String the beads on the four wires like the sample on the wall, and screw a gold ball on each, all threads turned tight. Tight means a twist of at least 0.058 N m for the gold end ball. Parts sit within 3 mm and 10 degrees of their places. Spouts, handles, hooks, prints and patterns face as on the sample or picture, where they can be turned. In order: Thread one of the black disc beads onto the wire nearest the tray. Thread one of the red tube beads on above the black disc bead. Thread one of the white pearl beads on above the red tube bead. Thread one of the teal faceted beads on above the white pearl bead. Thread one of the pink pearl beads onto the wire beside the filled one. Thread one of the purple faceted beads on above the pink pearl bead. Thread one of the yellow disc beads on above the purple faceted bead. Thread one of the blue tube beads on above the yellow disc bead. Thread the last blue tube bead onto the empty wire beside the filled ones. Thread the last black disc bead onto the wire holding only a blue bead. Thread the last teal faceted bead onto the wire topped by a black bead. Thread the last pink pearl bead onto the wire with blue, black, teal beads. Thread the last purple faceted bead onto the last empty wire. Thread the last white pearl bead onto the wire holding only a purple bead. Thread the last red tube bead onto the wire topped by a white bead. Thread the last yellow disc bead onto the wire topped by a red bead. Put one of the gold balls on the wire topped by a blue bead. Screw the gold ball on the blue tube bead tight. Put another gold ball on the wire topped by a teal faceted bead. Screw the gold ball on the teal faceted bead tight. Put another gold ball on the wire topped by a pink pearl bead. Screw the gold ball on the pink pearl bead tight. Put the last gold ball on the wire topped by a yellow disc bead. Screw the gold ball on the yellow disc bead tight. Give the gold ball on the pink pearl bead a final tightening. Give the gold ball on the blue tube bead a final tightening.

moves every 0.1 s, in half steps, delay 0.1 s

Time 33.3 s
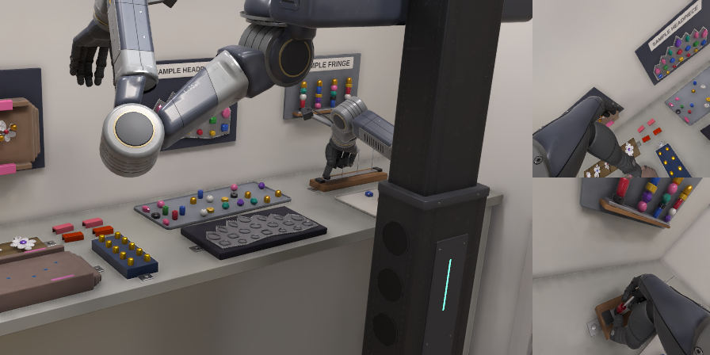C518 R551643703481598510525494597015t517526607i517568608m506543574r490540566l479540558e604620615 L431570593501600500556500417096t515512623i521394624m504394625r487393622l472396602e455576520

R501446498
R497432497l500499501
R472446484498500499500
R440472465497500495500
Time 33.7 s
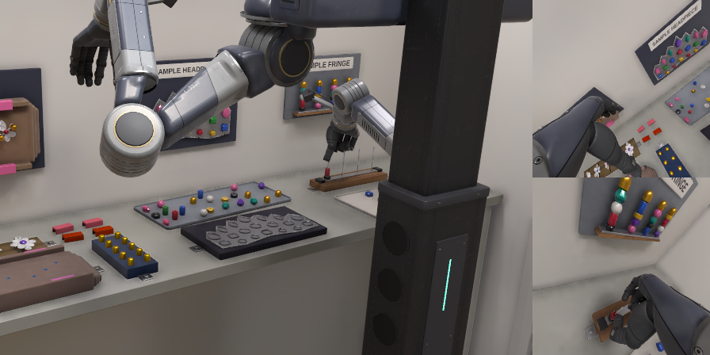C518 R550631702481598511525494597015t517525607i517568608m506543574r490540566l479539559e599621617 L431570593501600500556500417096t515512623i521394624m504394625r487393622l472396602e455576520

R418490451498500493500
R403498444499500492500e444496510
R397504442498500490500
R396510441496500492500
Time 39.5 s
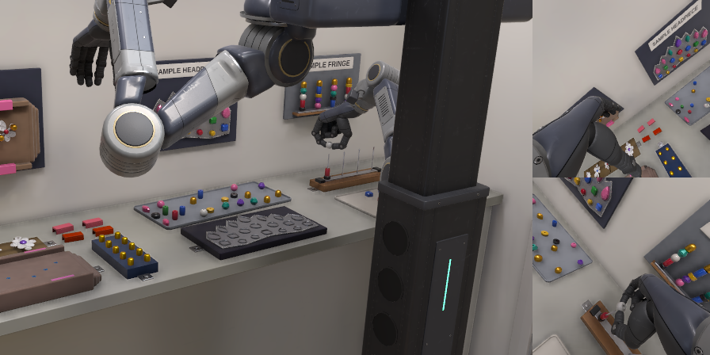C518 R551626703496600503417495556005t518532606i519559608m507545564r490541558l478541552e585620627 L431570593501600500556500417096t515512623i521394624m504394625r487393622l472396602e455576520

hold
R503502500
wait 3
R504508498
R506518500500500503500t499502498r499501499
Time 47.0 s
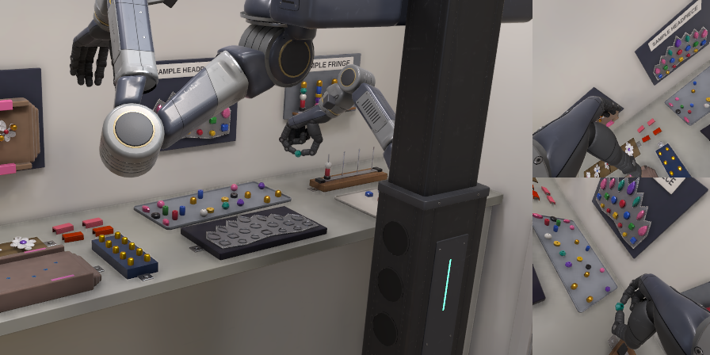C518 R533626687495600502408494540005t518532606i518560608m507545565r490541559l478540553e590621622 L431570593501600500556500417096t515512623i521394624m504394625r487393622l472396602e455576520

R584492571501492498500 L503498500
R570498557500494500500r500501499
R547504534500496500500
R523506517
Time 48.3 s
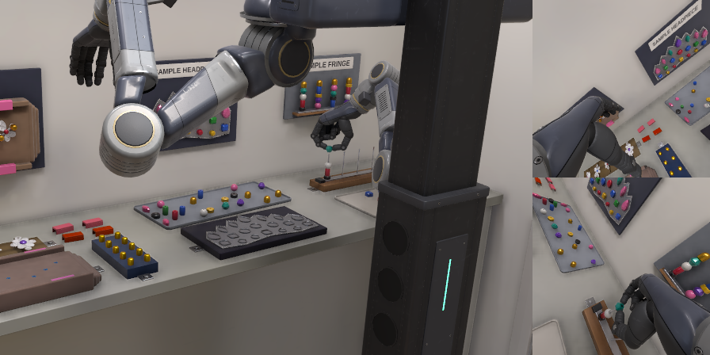C518 R551629704495600502406495533005t518532606i518560608m507545565r490542557l478541552e581619633 L431570593501600500556500417096t515512623i521394624m504394625r487393622l472396602e455576520

R503526500
R503526500t500502499i501496498
R503516500t500501500i500498500
R501506498t500499500i500501500
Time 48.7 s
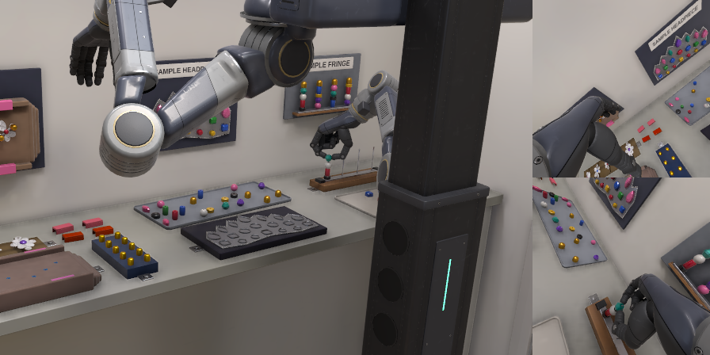C518 R551634704495600502406495533005t518532607i518560608m507545565r490542557l478541552e584619631 L431570593501600500556500417096t515512623i521394624m504394625r487393622l472396602e455576520

Rt500498500i500502500
Rt500496500i500504500
R503500500t500495501i499505499
Rt500495500i499506499m500499504r500499504l500498502
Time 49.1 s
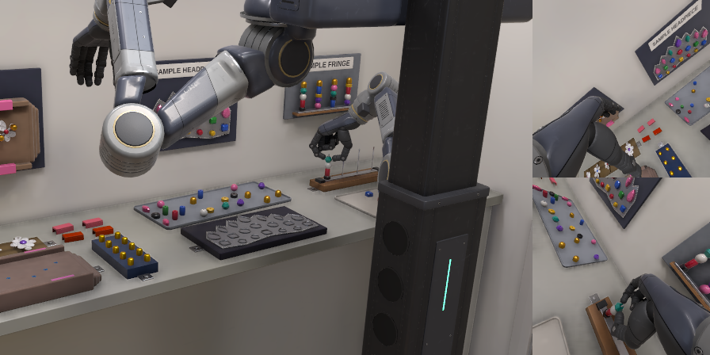C518 R551635704495600502406495533009t518530607i518563609m507545565r490542557l478541552e584620630 L431570593501600500556500417096t515512623i521394624m504394625r487393622l472396602e455576520

Rm500500506l501498503
Rt500499499m500500506l501498503
Rm500500505r500500502l500500505
Rm499499504r500500502l500501503
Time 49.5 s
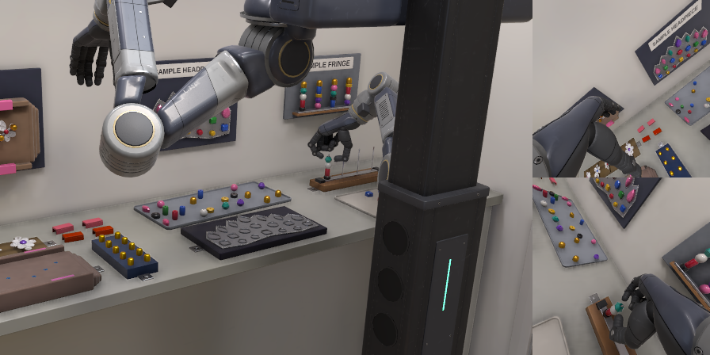C518 R551635704495600502406495533015t518526606i517568608m507544571r490541561l479539555e584620630 L431570593501600500556500417096t515512623i521394624m504394625r487393622l472396602e455576520

R503498500l500500503
R503494500r500500502
R501482498r500500502
R494472495l500500501
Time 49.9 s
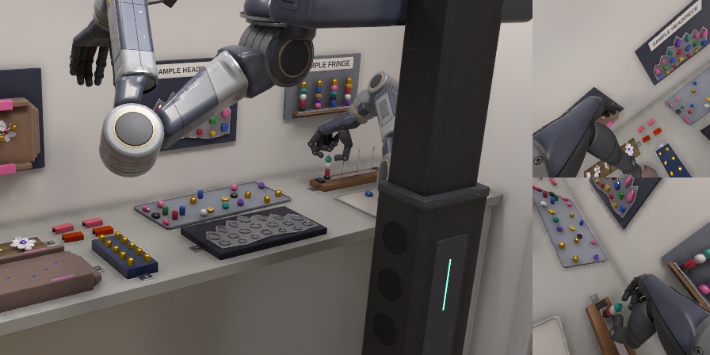C518 R551634704495600502406495533015t518526606i517568608m506543574r490541563l479539559e584619630 L431570593501600500556500417096t515512623i521394624m504394625r487393622l472396602e455576520

R466472482r500500502
R436480464500502500500
R414490450r500499501
R399496443500502500500
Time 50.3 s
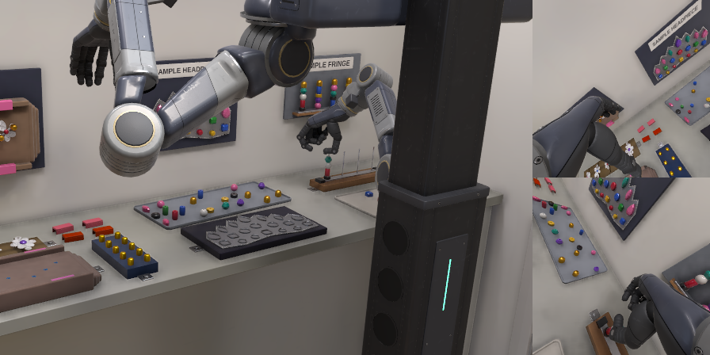C518 R541629698495600502406495534015t518526606i517568608m506543574r490541566l478539560e583619630 L431570593501600500556500417096t515512623i521394624m504394625r487393622l472396602e455576520

R394502439
R393504441502502501500
R394506442500504503500
R394508442e475496492
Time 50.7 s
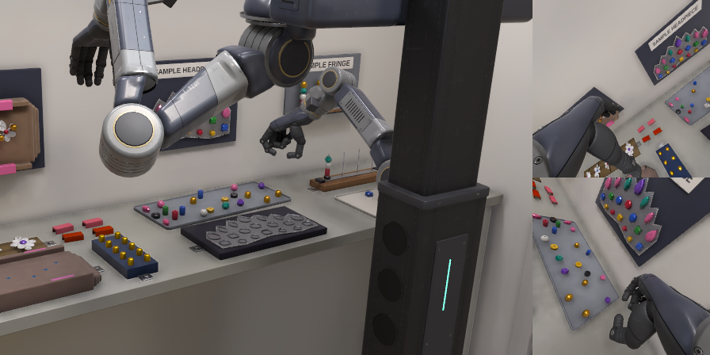C518 R517629685496600502407495536015t518526606i517568608m506543574r490540566l478539560e584620626 L431570593501600500556500417096t515512623i521394624m504394625r487393622l472396602e455576520

R396510441500502500500
R394512439500502500500
R394514442
R397516442502502501500
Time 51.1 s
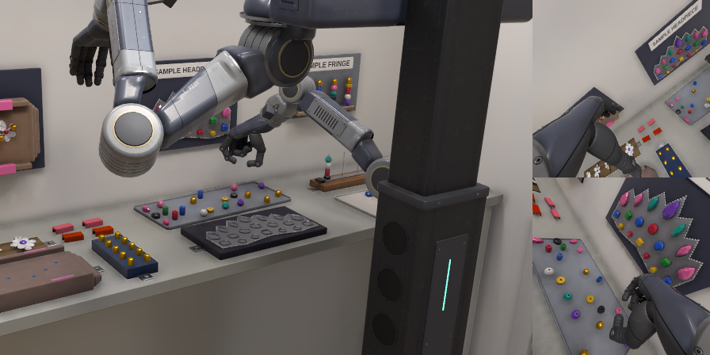C518 R493632672496600502407496537015t518526606i517568608m506543574r490540566l478539560e577619625 L431570593501600500556500417096t515512623i521394624m504394625r487393622l472396602e455576520

R397516442
R397518442500502503500
R396524443500504503500
R400528444
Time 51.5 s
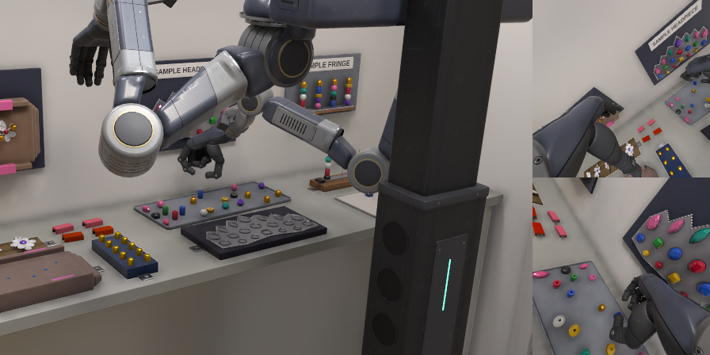C518 R469636658496600502408495539015t518526606i517568608m506543574r490540566l478539560e566615624 L431570593501600500556500417096t515512623i521394624m504394625r487393622l472396602e455576520

R417532453
R436532464499502502500
R463526479
R486520491
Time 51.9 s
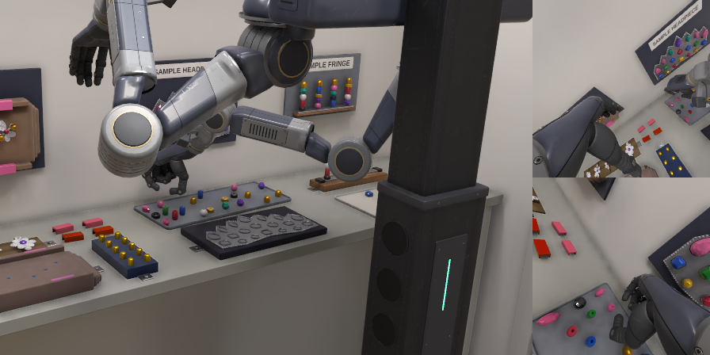C518 R451643648496600502409495540015t518526606i517568608m506543574r490540566l478539560e554608623 L431570593501600500556500417096t515512623i521394624m504394625r487393622l472396602e455576520

R500510500
R503502503
hold
hold
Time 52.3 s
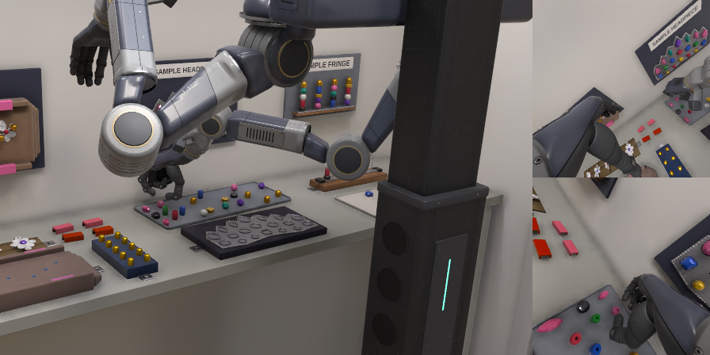C518 R450646648495600502409495540015t518526606i517568608m506543574r490540566l478539560e553608623 L431570593501600500556500417096t515512623i521394624m504394625r487393622l472396602e455576520

R503498500
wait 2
R502510501
R503520503
R503522503
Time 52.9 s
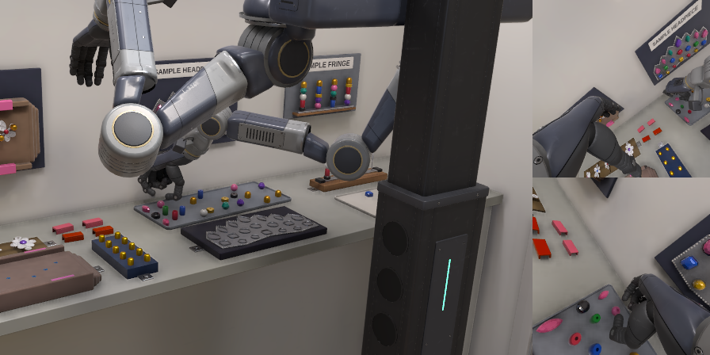C518 R450647648495600502409495540015t518526606i517568608m506543574r490540566l478539560e553608623 L431570593501600500556500417096t515512623i521394624m504394625r487393622l472396602e455576520

R502520501t500504500i500496500
R503516500t500505500i501495500
R503508500
Ri501495500
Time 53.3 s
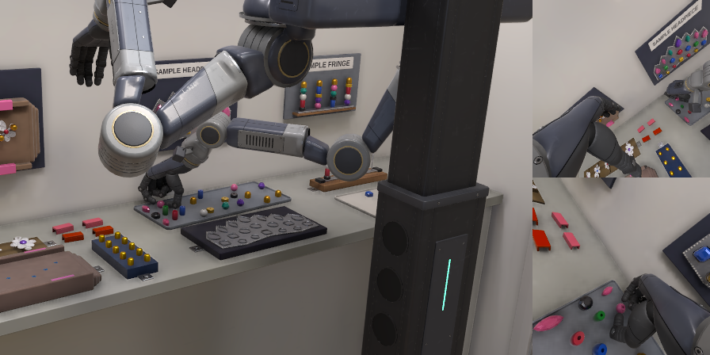C518 R450651649495600502409495540011t518529606i517565608m506543574r490540566l478539560e554608623 L431570593501600500556500417096t515512623i521394624m504394625r487393622l472396602e455576520

Ri500495500
Rt500501500i500495500
Rt500503500i500495500
Rt500500499i500499499
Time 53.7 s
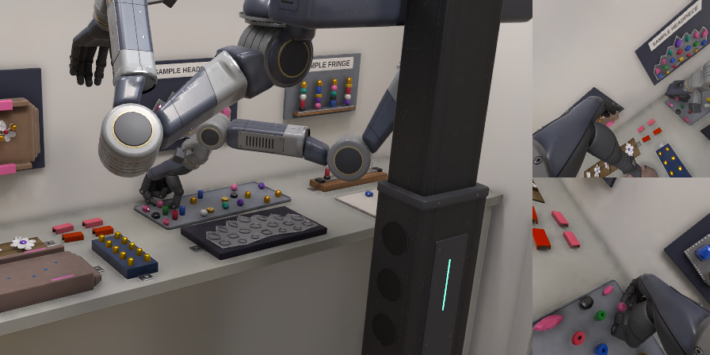C518 R450652649495600502409495540006t518531606i518560608m506543574r490540566l478539560e554608623 L431570593501600500556500417096t515512623i521394624m504394625r487393622l472396602e455576520

Rt500502499i500497498m500500498r500500498l501500498
R504496498i501497497m501500497r500500497
R506480500t501504499i501496498l501500497e496498492
R512462505m500500497r500500497l501500497
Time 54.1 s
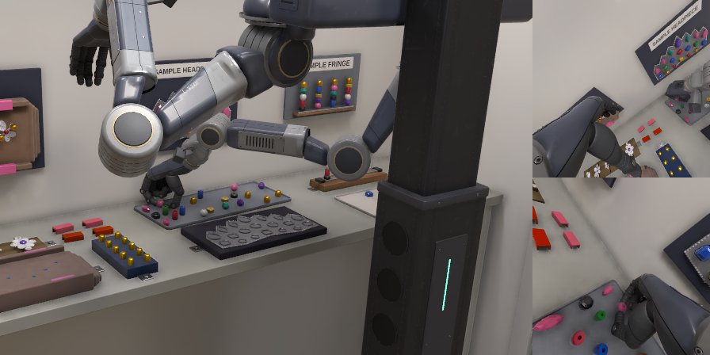C518 R450651649495600502409495541005t518532606i518560608m506543572r491540564l479539558e554608623 L431570593501600500556500417096t515512623i521394624m504394625r487393622l472396602e455576520

R540444521m500500497r500500497
R571438537t500503499m500500497l500500498
R591446548m500500497r500500497l500500498
R601456554
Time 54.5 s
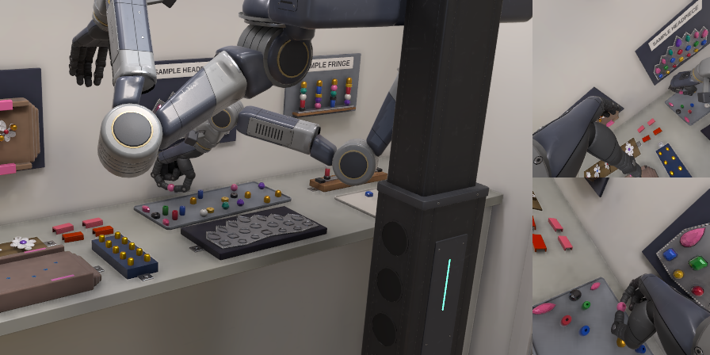C518 R458641653495600502409494541004t518532606i518560608m506543569r491540561l479539555e559611623 L431570593501600500556500417096t515512623i521394624m504394625r487393622l472396602e455576520

R604466557m500500497r499501498l500501498
R607470556
R607474556
R608478558m500501499r500501499l500501499
